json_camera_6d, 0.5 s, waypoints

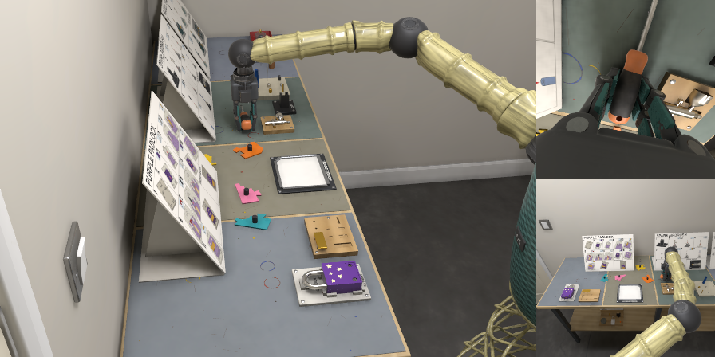R -72 -178 1889, 1 82 57, 99 -8 10, 31. Base. Camera 930, -1 -83 -56
{"arm": {"position": [-0.072, -0.178, 1.889], "rotation": [-0.132, -0.561, 0.817, 0.991, -0.084, 0.103], "gripper": 0.031}, "base": [0.000, 0.000, 0.000]}

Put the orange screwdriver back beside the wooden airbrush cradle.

{"arm": {"position": [-0.072, -0.178, 1.889], "rotation": [-0.126, -0.557, 0.821, 0.992, -0.082, 0.097], "gripper": 0.045}, "base": [0.000, 0.000, 0.000]}
